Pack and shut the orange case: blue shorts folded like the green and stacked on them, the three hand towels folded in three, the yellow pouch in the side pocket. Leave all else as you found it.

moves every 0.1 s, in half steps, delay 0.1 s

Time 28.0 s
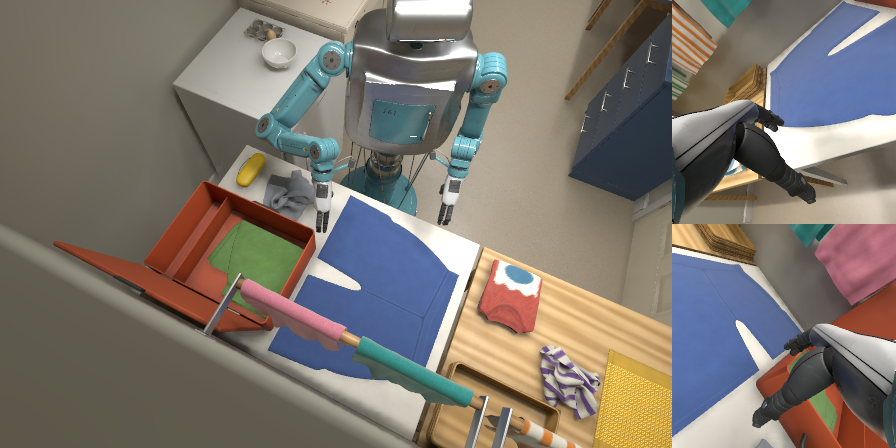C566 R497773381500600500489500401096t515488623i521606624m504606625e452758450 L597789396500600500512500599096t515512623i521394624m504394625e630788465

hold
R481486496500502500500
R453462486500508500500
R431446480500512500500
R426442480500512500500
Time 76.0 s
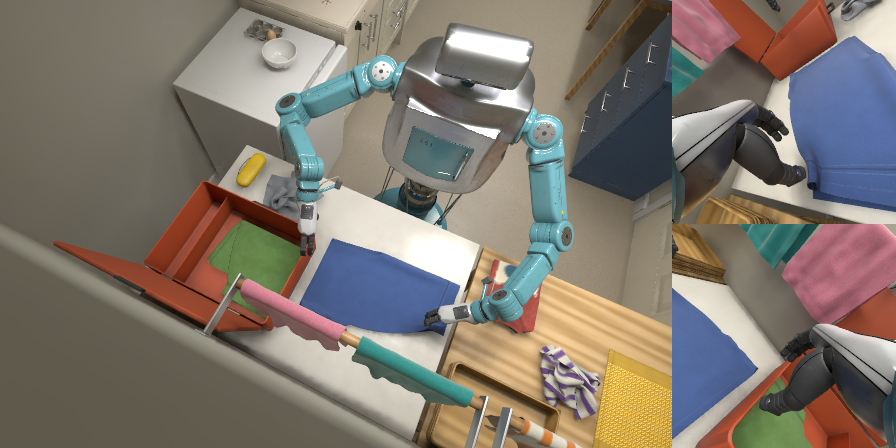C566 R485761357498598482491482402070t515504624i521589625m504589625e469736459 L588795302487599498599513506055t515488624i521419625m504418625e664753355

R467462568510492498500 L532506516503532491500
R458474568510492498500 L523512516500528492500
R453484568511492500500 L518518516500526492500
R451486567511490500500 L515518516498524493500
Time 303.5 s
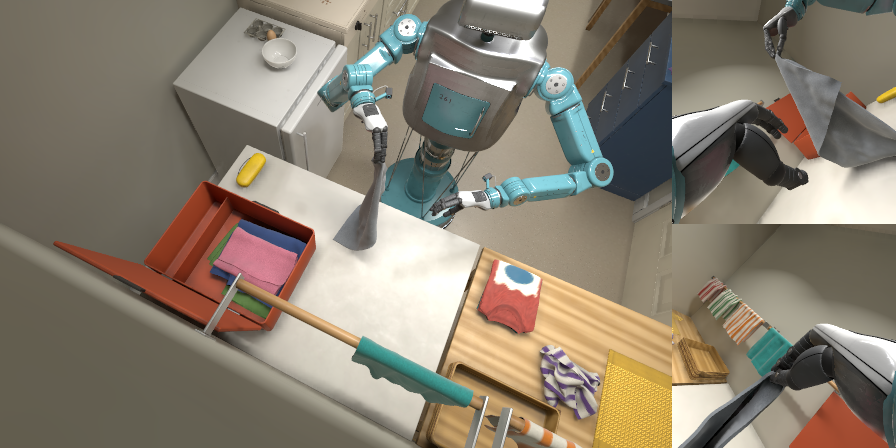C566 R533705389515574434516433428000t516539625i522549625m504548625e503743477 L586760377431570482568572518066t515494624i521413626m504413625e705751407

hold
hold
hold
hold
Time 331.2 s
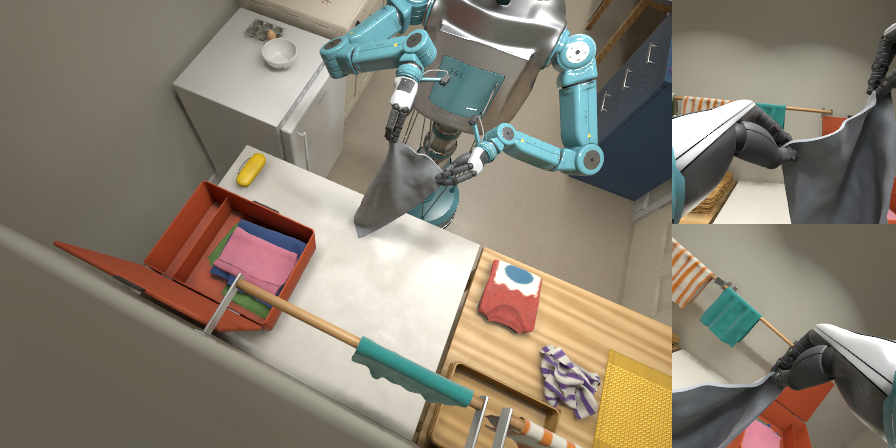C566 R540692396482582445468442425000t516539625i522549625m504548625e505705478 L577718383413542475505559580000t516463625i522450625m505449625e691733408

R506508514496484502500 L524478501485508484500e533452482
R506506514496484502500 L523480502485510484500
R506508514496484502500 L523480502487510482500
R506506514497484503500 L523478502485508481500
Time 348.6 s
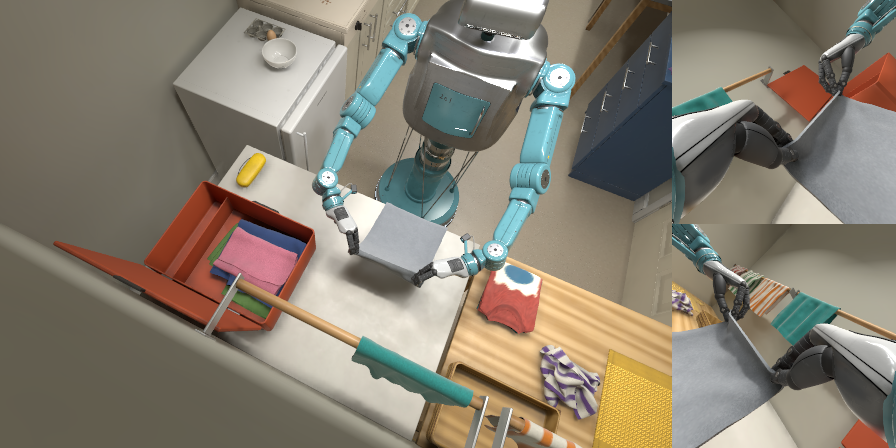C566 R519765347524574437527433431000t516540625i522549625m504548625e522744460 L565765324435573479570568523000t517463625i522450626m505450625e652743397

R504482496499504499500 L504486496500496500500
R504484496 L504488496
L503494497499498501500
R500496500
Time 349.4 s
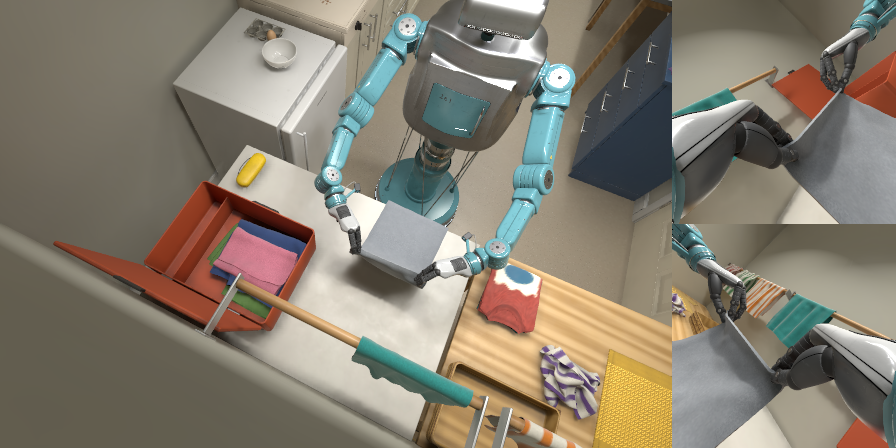C566 R520761346523573436525432431000t516540625i522549625m504548625e521744460 L566763323435573476569569524000t517463625i522450626m505450625e654743397

hold
hold
hold
hold
R504518504497504500500 L503518497500498503500
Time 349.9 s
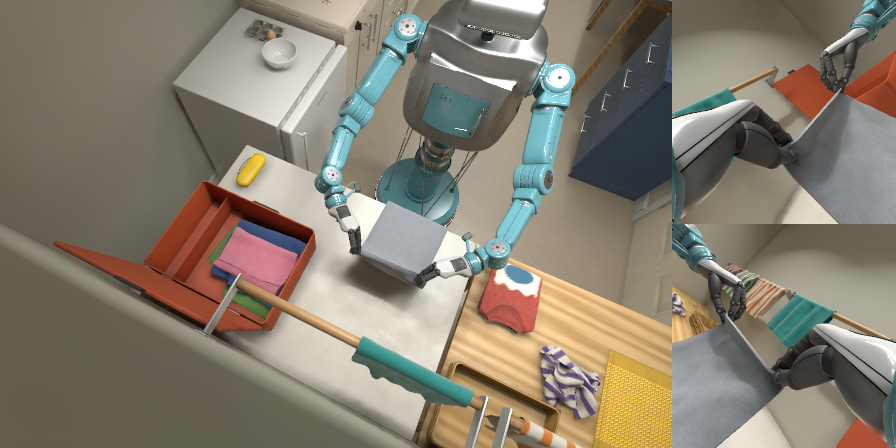C566 R520761346523573436525432431000t516540625i522549625m504548625e521744460 L566763323435573476569569524000t517463625i522450626m505450625e654743397

R510534507496506499500 L506536497499494504500
R512546508494506497500 L506546497497494506500
R513542507493506499500 L507544496497494506500
R514544508493506499500e508538518 L508546497497494506500
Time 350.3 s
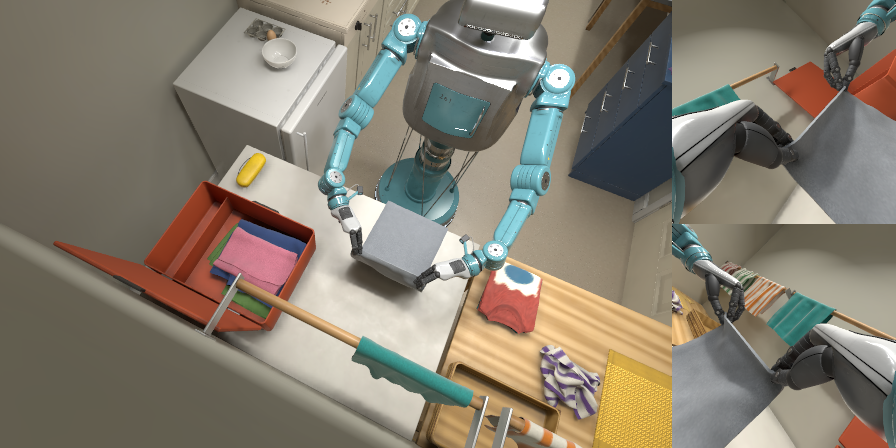C566 R522768347521571433522430432000t516540625i522549625m504548625e522752464 L567769323434570474566571525000t517463625i522450626m505450625e653748399

R513542507494508497500 L507544498497494506500
R510538510496506499500 L506542500499494504500
R510536510496504499500 L506534503499494504500
R507534510496504499500 L506532505499494504500
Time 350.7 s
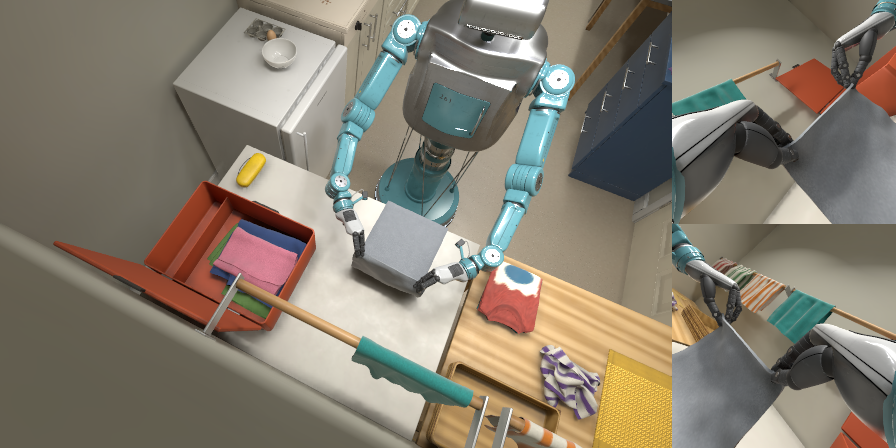C566 R524776349519568429518427434000t516540625i522549625m504548625e525759467 L568778322433567470562574527000t517463625i522450626m505450625e651752402

R507534510497506500500 L506532505
R507532510497506500500 L504532504499496501500
R507532510 L504532507499494501500
R509530514499502499500 L507530512
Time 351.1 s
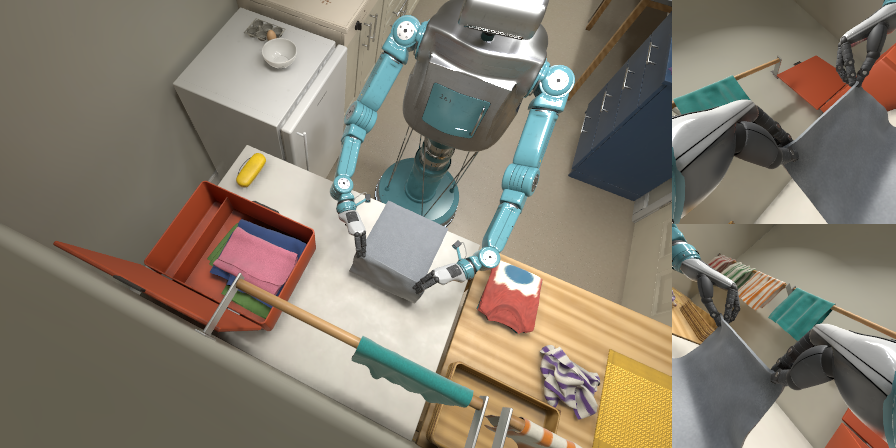C566 R526783350516566427515425435000t516540625i522549625m504548625e528764470 L569785323432566467559575528000t517463625i522450626m505450625e651756404

R512526519 L509524517
R512526522 L512522519e527528512
R512526522 L512522519e529526510
R513524521 L512522519
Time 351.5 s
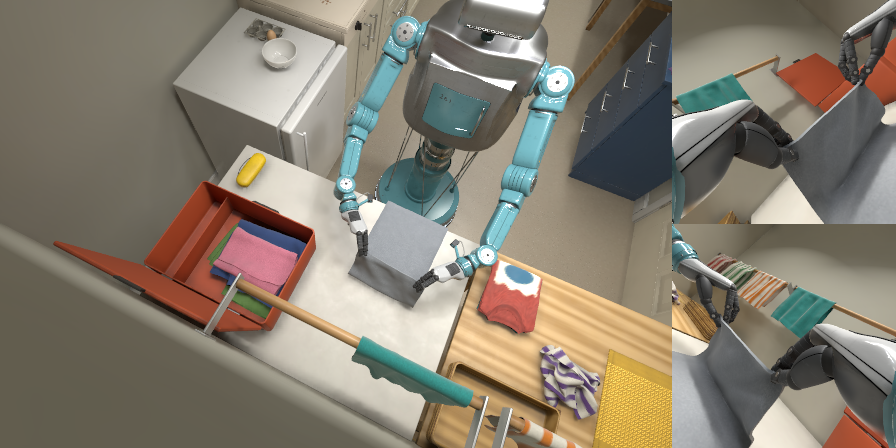C566 R528788354516566427514425436000t516540625i522549625m504548625e529769474 L571790326433566466559575529000t517463625i522450626m505450625e656762407

R513524521 L511520521
R514522524 L514518524
R514520526 L515518525
R515520528 L515518525
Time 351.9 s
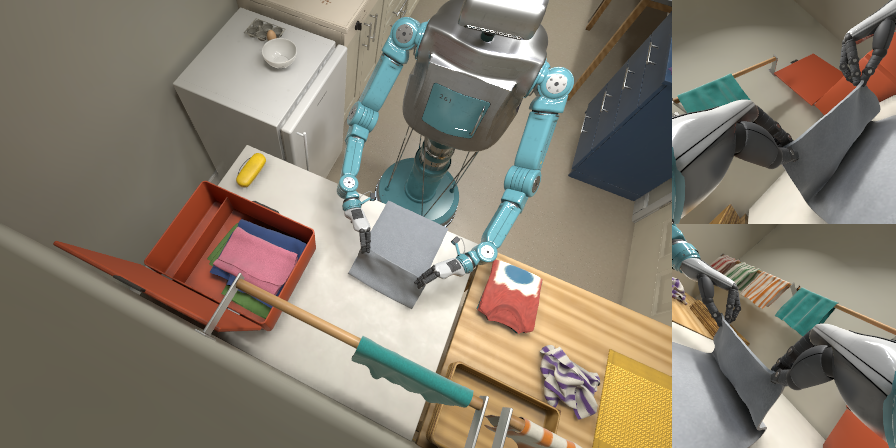C566 R531793359516566427515425436000t516540625i522549625m504548625e529773480 L574794331433566466559575529000t517463625i522450626m505450625e661768410

R515520528 L515518525
R515520528501500501500 L514516524
R516518526e490510529 L514516524501500499500
R516518526 L515516525
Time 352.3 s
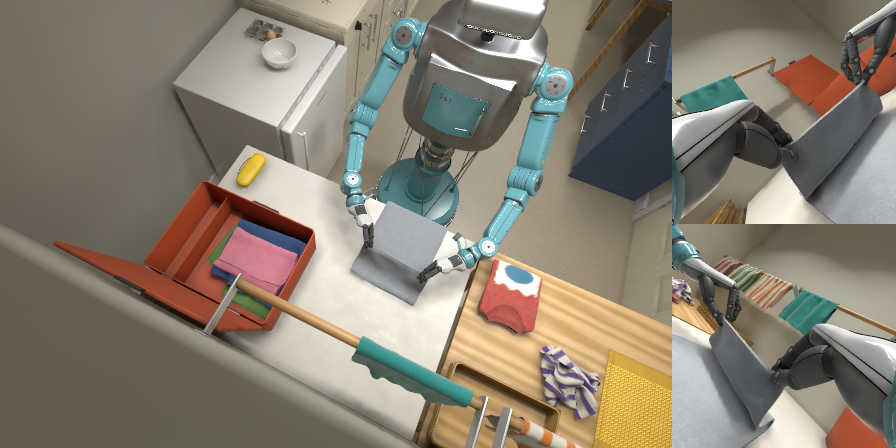C566 R534797365516567427515425435000t516540625i522549625m504548625e529777486 L577797336433566466559575529000t517463625i522450626m505450625e666772414

R515520528501500499500 L515518525
R515522528 L515520525
R515524528503500500500 L514520526501502499500
R515524528 L515522528
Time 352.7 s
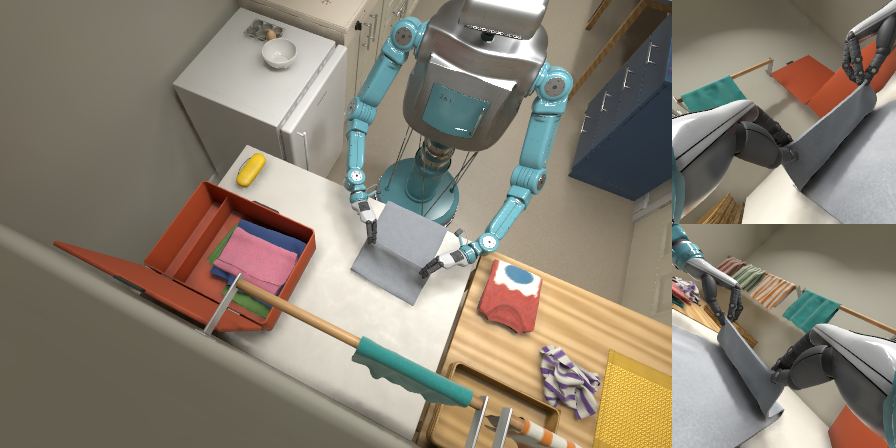C566 R538801370516567427514426435000t516540625i522549625m504548625e529780492 L580802341433567466559575530000t517463625i522450626m505450625e671775418

R514522529 L515522528501500499500
R515524531 L515522528
R515522528501500501500 L514520526e523510516
R509514517 L509514517e517504508
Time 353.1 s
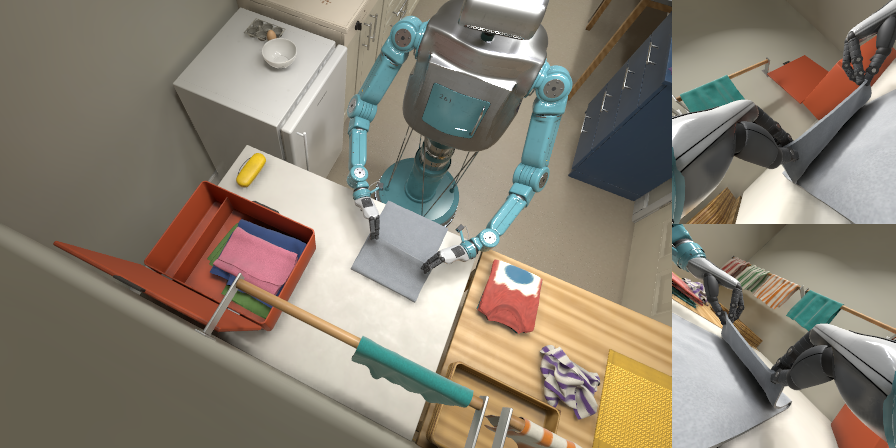C566 R541806377516568428515426434000t516540625i522549625m504548625e530782498 L583806347434567467560574530000t517463625i522450626m505450625e676778422

L504506504500500497500e507502501
R500502500
hold
hold
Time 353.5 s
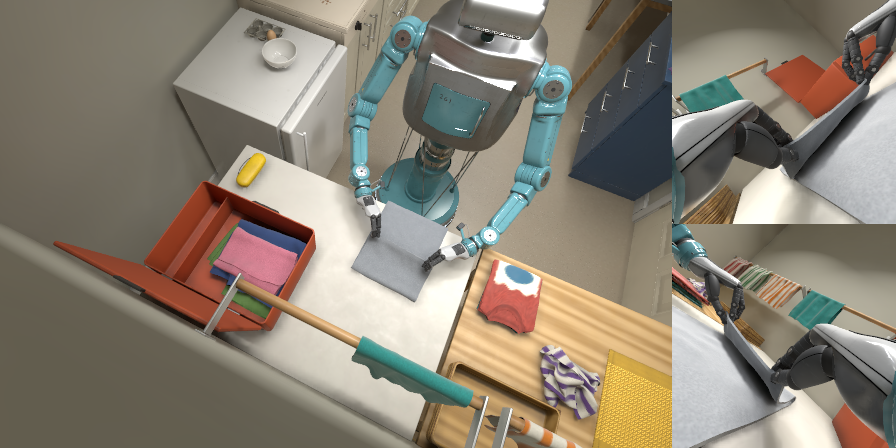C566 R541808378515568428515427433000t516540625i522549625m504548625e530783498 L584807348435568467561573530000t517463625i522450626m505450625e677779422

hold
R502506504 L502508504
R503514506 L503514506
R504518507 L504518507
R504516507 L504516507
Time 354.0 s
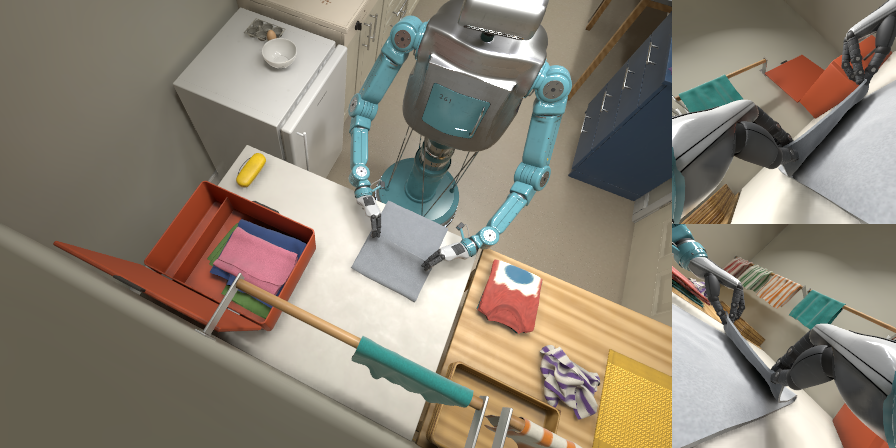C566 R542809379516568429515427433000t516540625i522549625m504548625e533784499 L584809349435568467561573530000t517463625i522450626m505450625e676780423

hold
R500504503
R500500500 L500500500
hold
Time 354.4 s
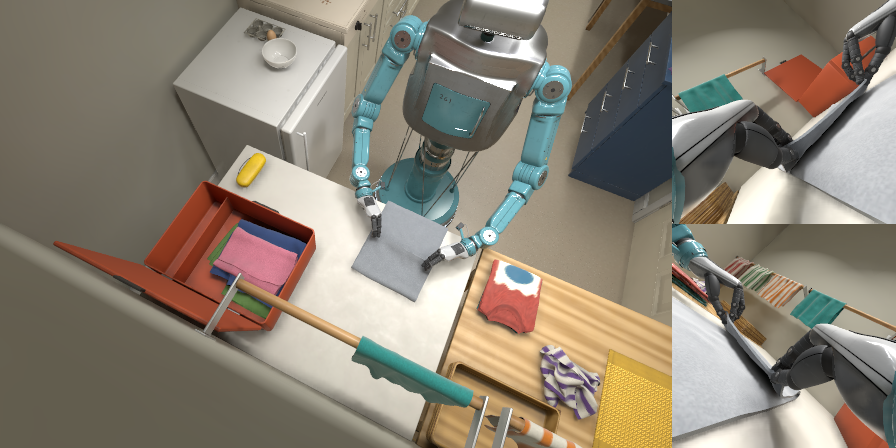C566 R542811380515568429515427433000t516540625i522549625m504548625e534785499 L585811350435568467561573530000t517463625i522450626m505450625e676780424

hold
Rt502529486i497483491m500494496 Lt502471487i497519491m499506496
R500500503t500511494i499500499m500506499 L501500501t500488494i499501499m499495499
Rt499489499i499515501m500518501 L503498503t498508499i499485501m499482501
R500500503t499480500i499516500m500523502 Lt498516499i500480500m500485500
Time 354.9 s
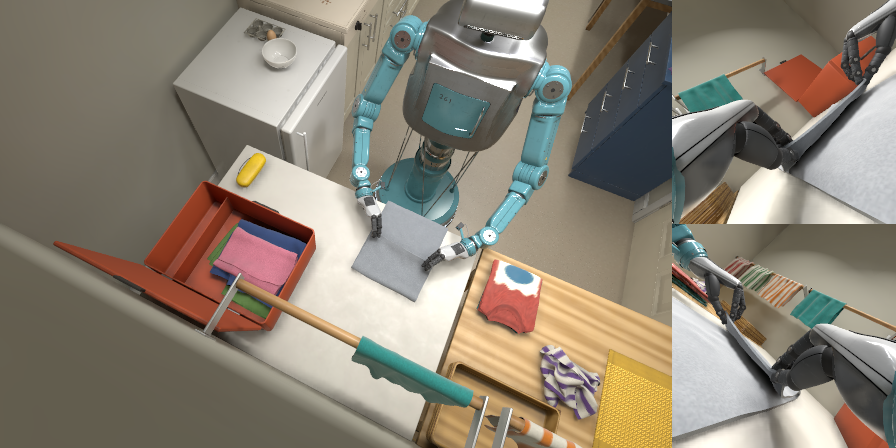C566 R542811380515568429515427433000t516541623i522555626m504553624e534785500 L585811350435568467561573530003t516463624i521446626m504444624e676780425

R500498503t499477501i499520499m500520501 L503500503t499518500i499480499m500482500
R502500504t500486500i500513499m500511500 Lt500512500i500487499m500491500
R502500504t500496500i500507500m500504500 L503500503t500503500i500495499
R500500503i500501500 Li500499500
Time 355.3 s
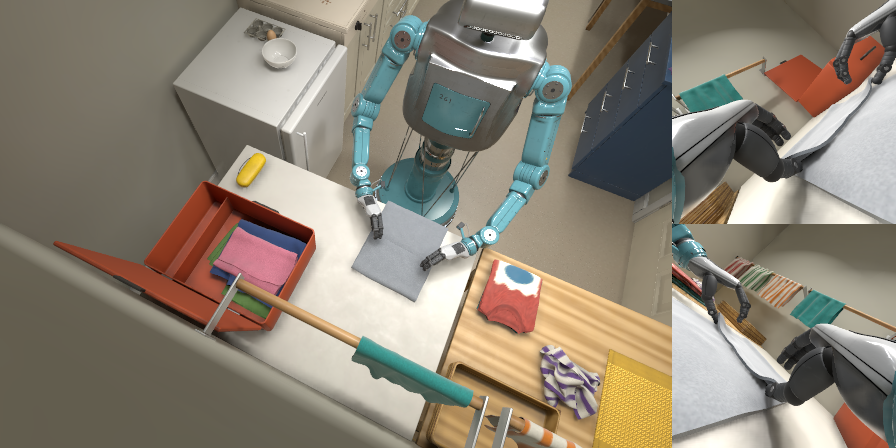C566 R543811380515568428515427433038t515520624i521573625m504573625e534785500 L585811351435568467561573530037t515480624i521427625m504428625e677781425

R500500503 L503500503i500501500
R500500503t500501500m500499500
R500500503 L503500503
R500498506 L504498504
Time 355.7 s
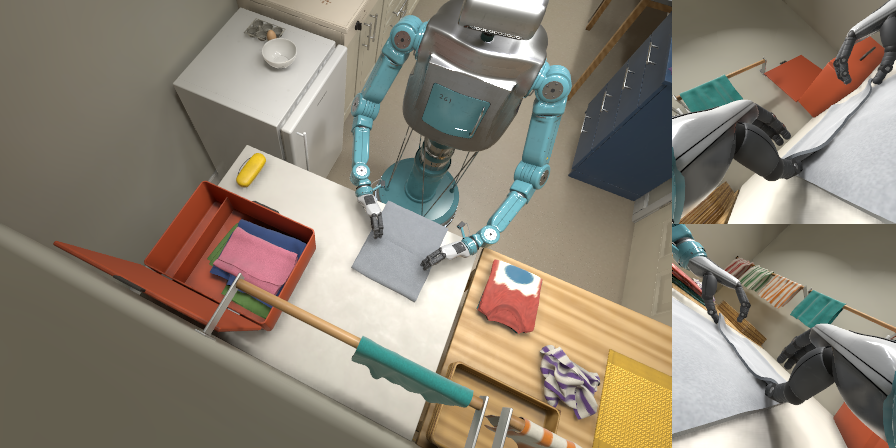C566 R543811381515568429515427433037t515521624i521573625m504572625e533785501 L586811351435568467561573530036t515479624i521428625m504427625e678781425

R501496520 L515496511500498500500
R503492532503502500500 L525492520501498499500
R503488538 L529488527501498499500
R503486538503502500500e413452526 L531488526501496499500
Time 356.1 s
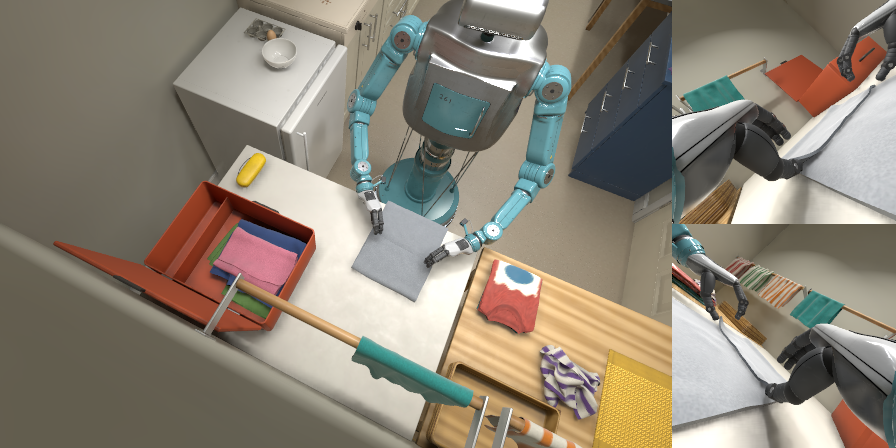C566 R543809387514569429514428432036t515521624i521573625m504572625e527783507 L590809355436569467561573531036t515479624i521428625m504427625e685781427

R504488539503502500500e399434515 L531490526501496496500
R504488542504504501500e411432510 L531488529501496496500
R520478546504506501500 L530480544503494497500
R531474551507510501500 L529470560504490496500e587432466
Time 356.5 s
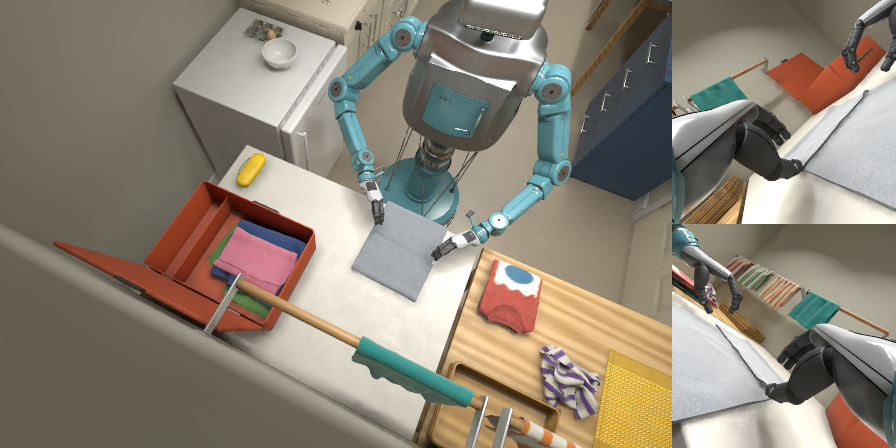C566 R545806395512571430513429430036t515521624i521573625m504572625e509770510 L597806362439571465562570535036t515479624i521428625m504427625e698776427

R536472555508514500500 L529468568503488494500e582416456
R540472557508514500500 L533472570504488493500e565426468
R541470555510512501500 L532470571505488494500e551444487
R537472551509510503500 L529472566505488494500e540460499
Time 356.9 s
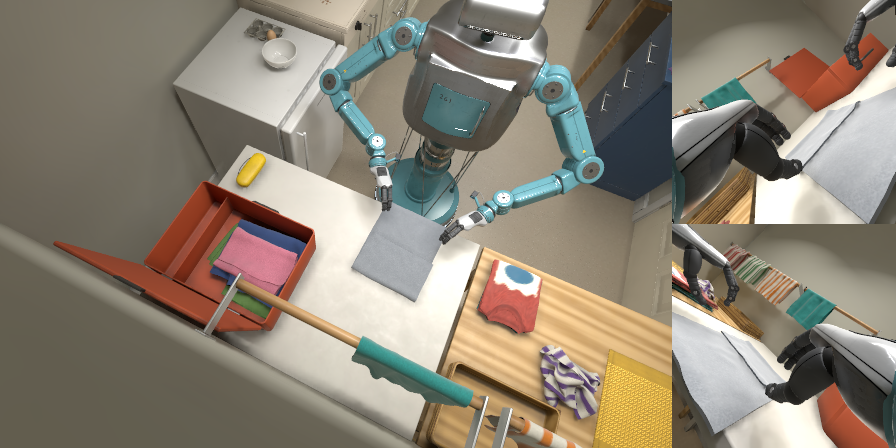C566 R552800407505575434506434425036t515521624i521573625m504572625e503764512 L603800376445575462561567542036t515479624i521428625m504427625e713761420

R522482532504506501500 L518484542504492496500e523478502
R509496514 Le507494501
L500500500
hold
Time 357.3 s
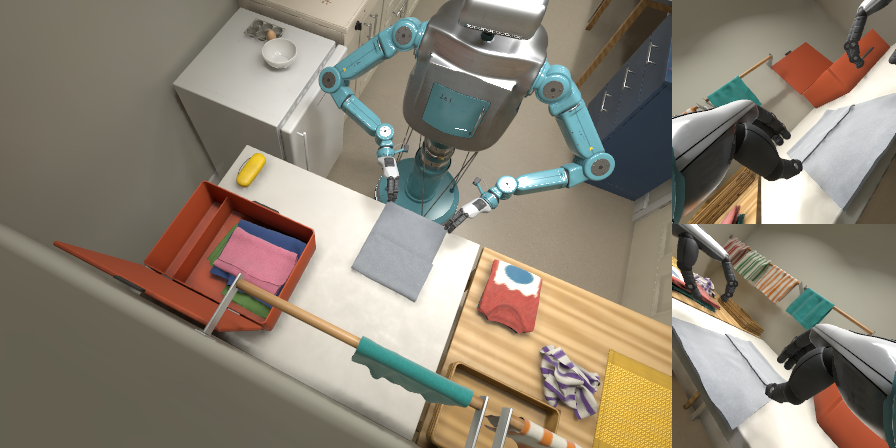C566 R555798412503577436504436424036t515521624i521573625m504572625e503764513 L606798381448576461561565546036t515479624i521428625m504427625e716758421

R500498497500500500500
hold
R500500500
R500508503500498500500t500495500i500505500m500506500 L501508501500504500500t500506500i500494500m500494500
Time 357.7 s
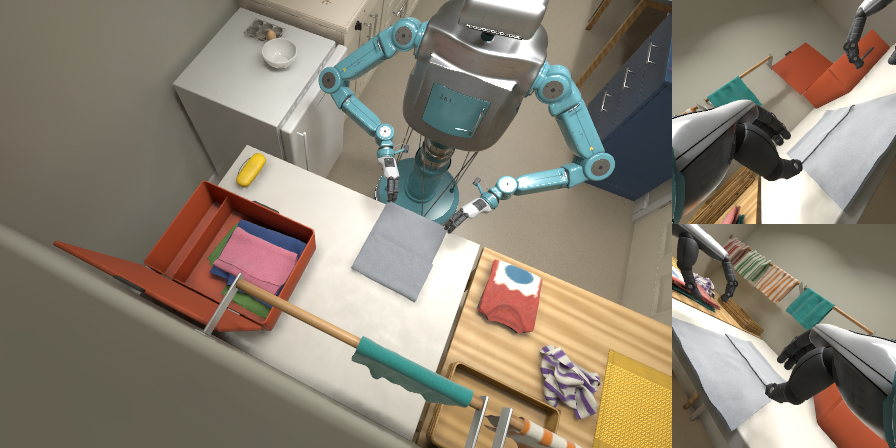C566 R555798411503577436504436424036t515521624i521573625m504572625e503764513 L606798381448576461561565546036t515479624i521428625m504427625e716758421

R502520507500492500500t500489500i500511500m500511500 L504520507500510500500t500512500i500488500m500489500
R500530508501486501500t500488500i500512500m500512500 L509532511501514499500t500512500i500488500m500488500
R500534511503484500500t500491500 L510534512500516497500
R500536511501484499500 L509534511499516499500t500504500
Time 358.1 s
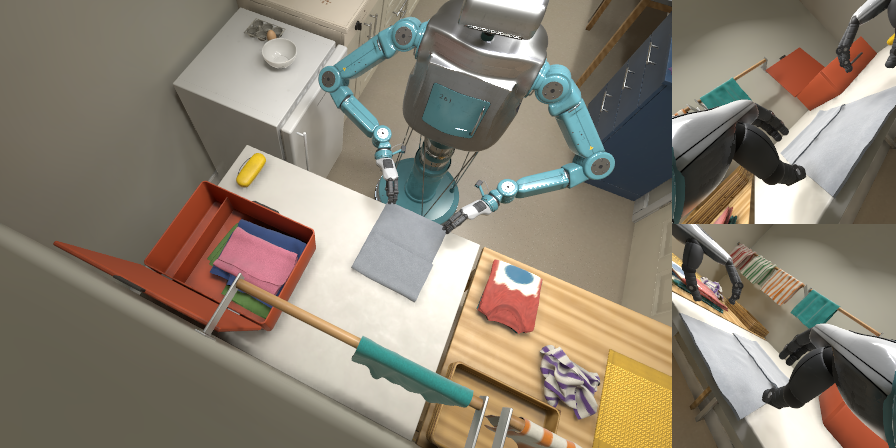C566 R556803413508577437510436424059t515510625i521584625m504584625e503763515 L607803383446577466565564540059t515490624i521416625m504416625e717759423

R500534511500484500500 L507534512500516500500
R502534510500484500500 L507534512500516500500
R502534510501484501500 L507532512500516500500
R502534510503484500500 L507534512501516499500
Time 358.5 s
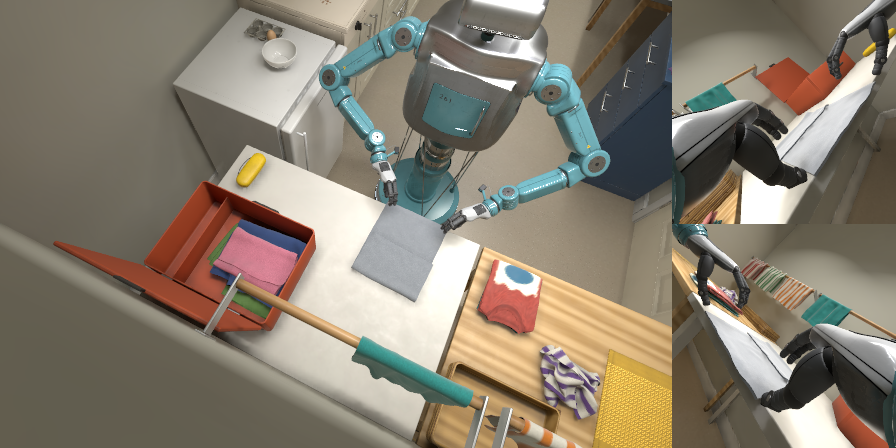C566 R556810415515577438519437425062t515508625i521585625m504585625e504765518 L608810386442576472570565532062t515492624i521415625m504415625e717766432

R500534511501484499500 L515540511503514497500
R500532508500488500500 L514536508501510499500
R500530503 L506528503
R500526500 L500526500499502501500
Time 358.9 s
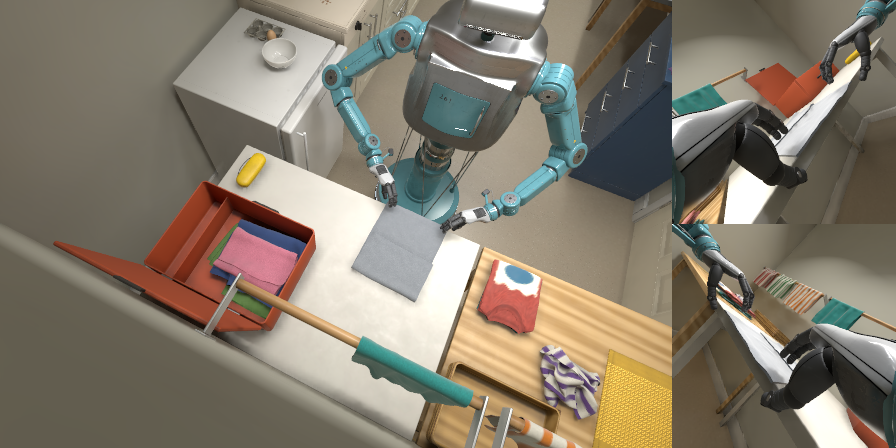C566 R557817417520578440525437427062t515508625i521585625m504585625e507769521 L611817388441577478572563527062t515492624i521415625m504414625e711778447

R500524500499500499500e522522509 L500526500499500501500
R500524500e519518506 L500524500
R500526500e516514501 L499524499
R500522500494502497500 L499522501497500506500
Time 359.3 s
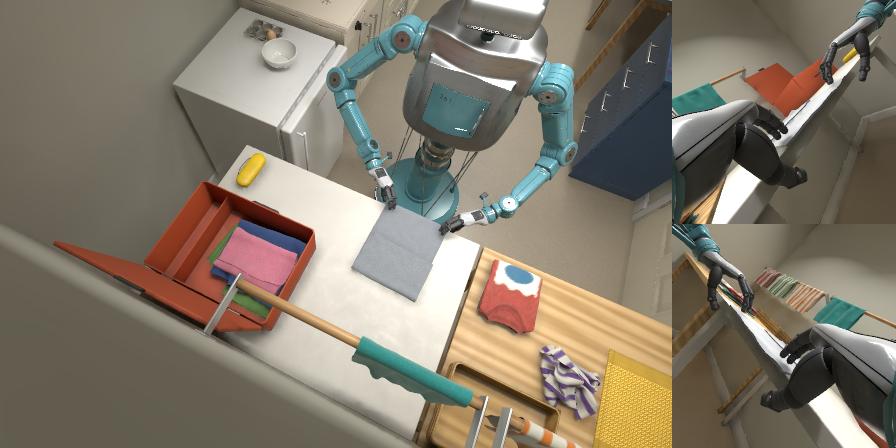C566 R557822417520577440525436427062t515508625i521585625m504585625e511772522 L610822388440577477572564527062t515492624i521415625m504414625e706782451

R501516501487502496500 L500516506496500513500
R502512504481500494500 L503512511494500519500
R503512503480498492500i500499500 L505510510492500520500m500501500
R503510503480498492500 L503510508492500520500m500502500
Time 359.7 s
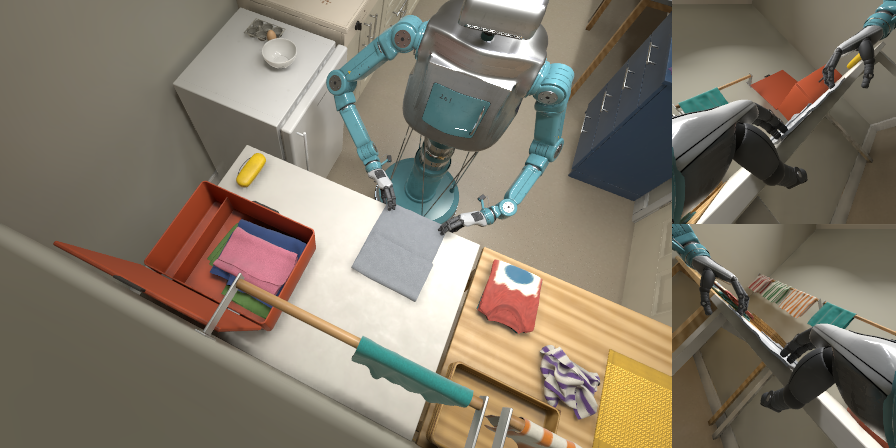C566 R557824417523568431522427435063t515508625i521587625m504587626e510771518 L611824389431568474564573524063t515492624i521413625m504413625e698787460

R503510503480500495500i500498500 L502510510492500520500
R503510503480500495500 L502510510492500520500
R504510501480500492500i500498500m501498499 L502510510492500520500i500502501m501502500
R504508501484500493500 L502508507495500514500
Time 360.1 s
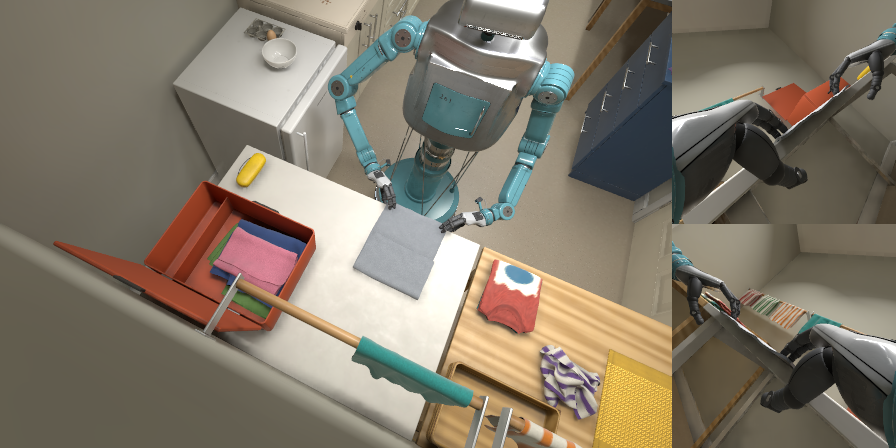C566 R558825417527556422518417447063t515508624i521586625m504587625e513774515 L611825391422555471552583519063t515492624i521413625m504414625e690790464

Ri500497500m500497500 Li501503500m501503500
L500502500499500501500m500503500
L500500500500500500500
Lm500503500
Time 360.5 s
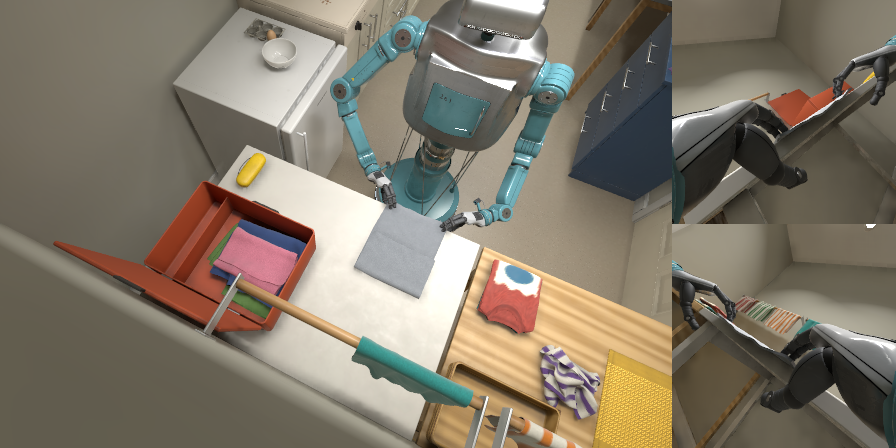C566 R558826417527553420517415450063t515508624i521585625m504586625e514775514 L611825392420552470549585518062t515492624i522415625m504414625e688790465

L499502499i500502500
Rt500502500i500496500m500496500 Lt500497500i499504500m500504500
R500502500t500505500i500494500m500495500 L499500499t500495500i499506500m500505500
R500500500500500500500 L497498500
R500498500t500504500m500495500 L499498501t500495500i500505500m500505500
R501498499t500504500i500495500m500495500 L499498501500500500500t500496500i500505500m500505500
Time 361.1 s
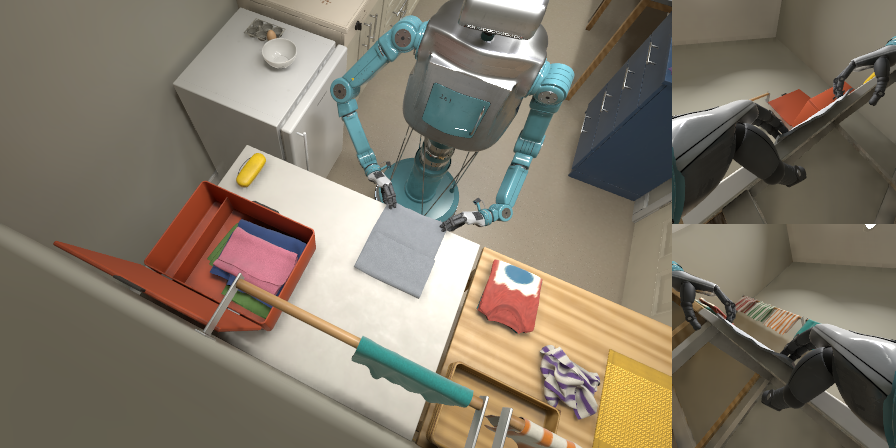C566 R558825417528552419517415450056t515512625i521583625m504584625e514775514 L610825392420552470549585518056t515488624i521418625m504417626e688790465

R501496499499502501500t500504500i500495500m500495500 L497498500t500496500i500505500m500505500
R501496499t500504500i500495500m500495500 L497496500t500496500i500505500m500506500
R501496499500500500500t500504500i500495500m500495500 L499496501500500500500t500496500i500505500
R501496499t500504500i500495500m500494500 L499496501t500496500i500505500m500506500
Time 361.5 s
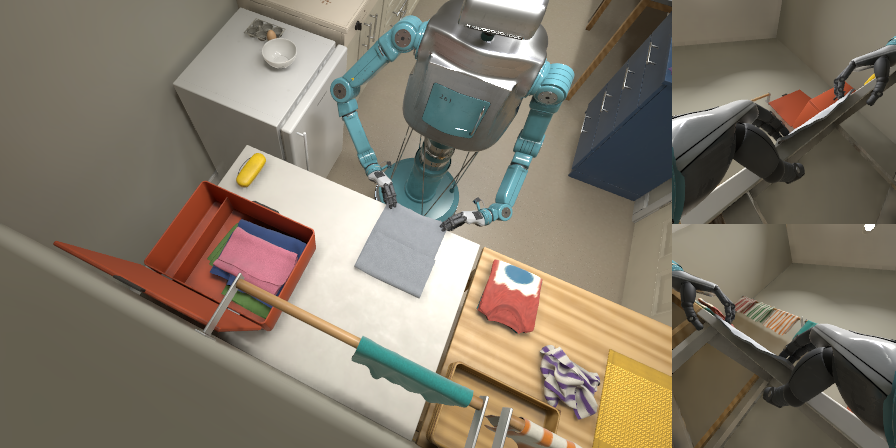C566 R559824417527552419517415451048t515516625i521578625m504580626e514775514 L610824392420551469548586518047t515483624i521422626m504421626e688790466

R501496499499500499500t500504500i500495500m500494500 L497496500t500496500i500505500m500506499
R503496500t500504500i500495500m500494500 L497496500t500496500i500506500m500506499
R503496500t500504500i500495500m500494500 L499496501499500501500t500496500i500506500m500506499
R501496499t500504500i500495500m500494499 L499496501t500496500i500506500m500505500
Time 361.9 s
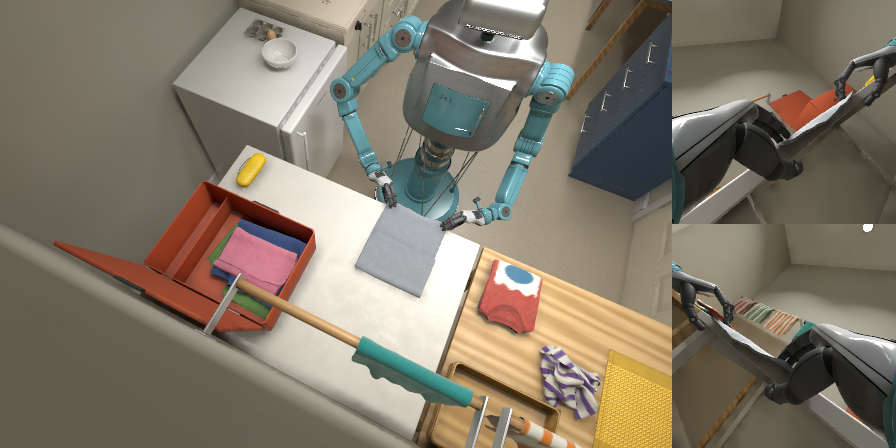C566 R559823417527551419516414452038t515521625i521573626m504575626e514775515 L610823392420551469548586518037t515479624i521427626m504425625e688790466

R501496499t500504500i500494500m500493499 L497496500500500503500t500496500i500506500m500505500
R501496499497500500500t500504500i500494500m500493499 L497496500t500496500i500506500m500505500
R501496499t500505500i500494500 L497496500t500496500i500506500m500506500
R503496500t500505500i500494500m500494500 L499496501t500496500i500507500m500506500
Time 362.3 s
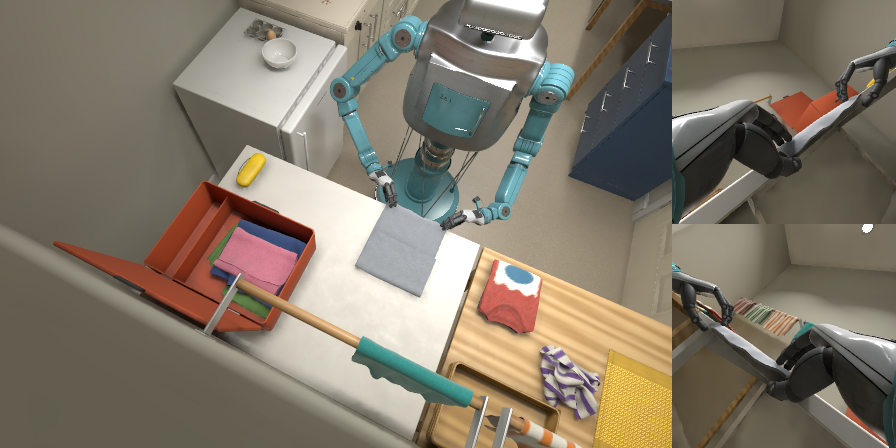C566 R560822416527550418516414452028t516525625i521567626m504569626e514775514 L609822392419550469547587517027t515474625i521434626m504430626e688790466

R503496500t500505500i500494500m500494500 L499496501t500495500i500507500m500506500
R501496499t499505500i500494500m500494500 L499496501499500501500t500495500i500507499m500506499
R501496499499500499500t499505500i500494500m501493500 L497496500t500495500i500508499m500507499
R503496497t500505500i500494500m501493499 L497496500t500495500i500507499m500507499
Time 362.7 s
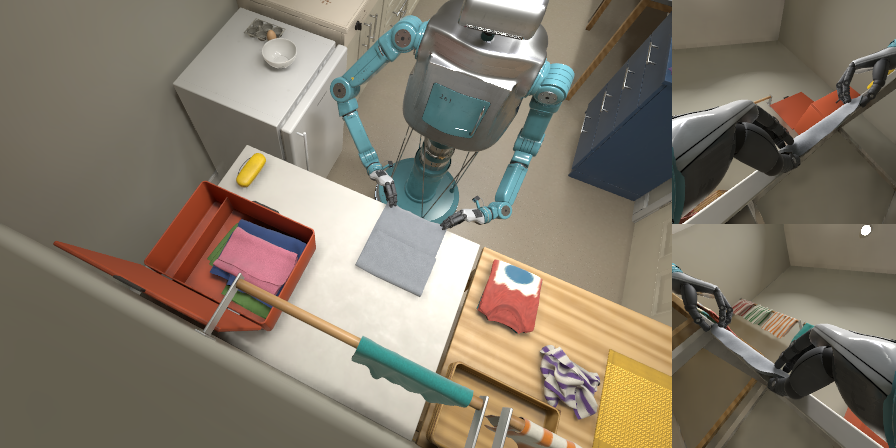C566 R560821416527550418516413453016t515531625i521560626m504564626e514775515 L609821393419549469546587517016t516469625i521441626m504436626e688790467

R504496498t500505500i500494500m500493499 L497494500t500495500i500506500
R503496500t500505500i500493500m500492499 L499496501t500494500i500506500m500506500
R503496500499500499500t500505500i500493499 L499496501500500503500t499494499i500507499m500506499
R501496499t500506500i500493498m500493499 L499496501t499493499i500508498m500506499
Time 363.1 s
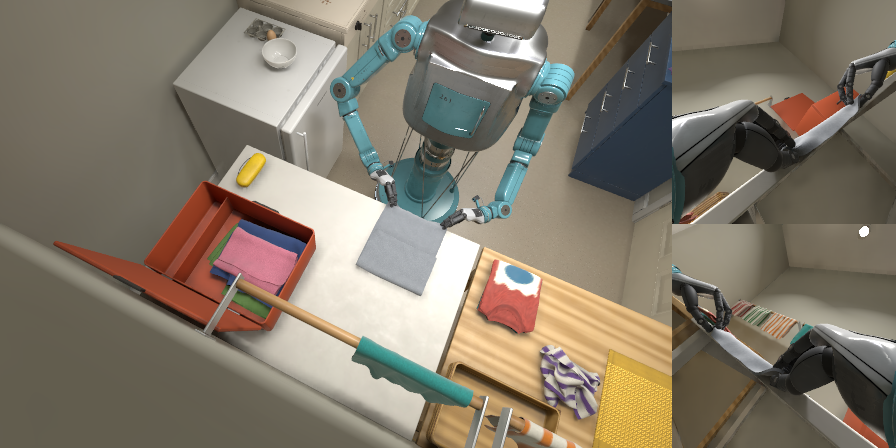C566 R561820416528549417516413453005t515536625i521553626m504559627e514775515 L608820393419549469546587517007t516465625i521446627m504441626e688790467

Rt500507499m500492499 Lt500492499m500507499
Rt500504499i500497499m500492499 Lt500497499i499504498
Rt500506498m500497498 Lm500507499
Rt501517494i499489496m501494496 L499502499t500489497i499508497m500504498
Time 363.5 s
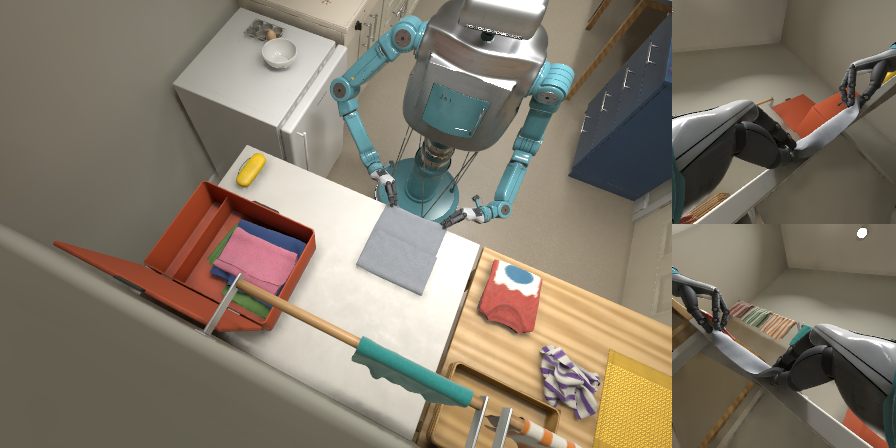C566 R561819416528548417515412454002t515537626i522553626m503555628e514775515 L608819393418548469545588517004t515465626i522448626m504445627e688790467

Rt502528489i498482492m501490494 Lt502477493i498514495m500507496
Rt504535484i497477489m501487493 Lt504466487i497520491m501510494
Lt504464484i497522489m501511494
Rt504533484 Li498524489
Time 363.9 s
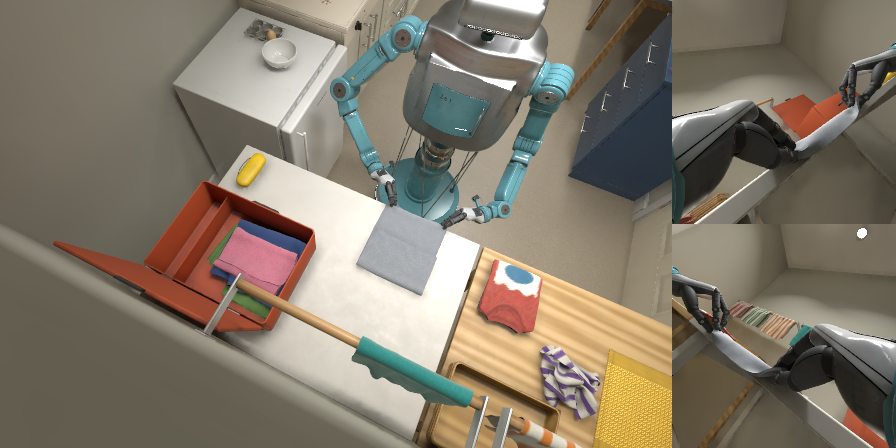C566 R561819416528548417515412454000t515539625i520552626m503554626e514775515 L608819393418548469545588517001t515463626i522448626m504446626e688790467

hold
Lm501510495
hold
R502496504506500497500 L504496504506500497500
R505482513514500494500 L507484512514500491500
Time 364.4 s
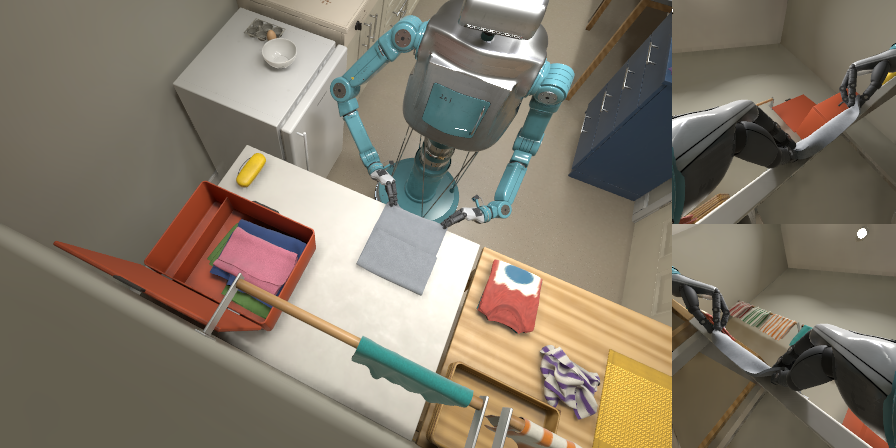C566 R561819416528549418515413453000t515539625i521552626m503554626e513774515 L608819393418549469545587518000t515463625i521448626m505448625e688790468

R509470522522500491500 L511472521521500489500e563482509
R511464524524500489500 L511464524524500489500e571476503
R511464524522500488500 L511464524524500489500e571472495
R509466522522500488500 L509464522524500489500t504465484
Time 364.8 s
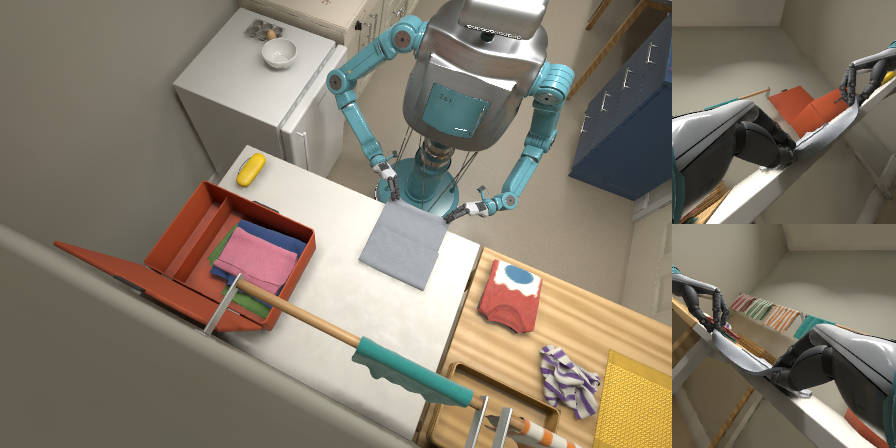C566 R563813421532560426509421440000t515539625i521552626m503552625e509771523 L611813398423560478552579531000t515463626i521448626m505449624e702786468

R509466522524500489500e491486536 L509464522522500491500
R509462520524500489500e493486531 L511462521522500491500
R511458518521500489500e487480520 L509460520524502489500
R511458518521500489500 L508458518524502489500
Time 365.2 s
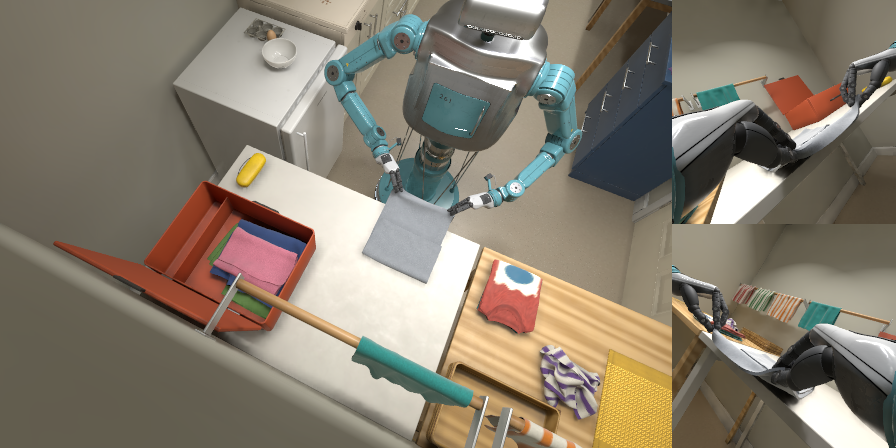C566 R565805426537568437503431427000t515539625i521552626m503552625e507768530 L613805403428568489558569543000t514464626i521448626m505449624e718775458

R511460518522500488500 L506458520522500491500
R509462520525500488500 L506460520522500491500
R505466510524500489500 L505464510522500491500
R496470493522500491500 L500470492524500489500
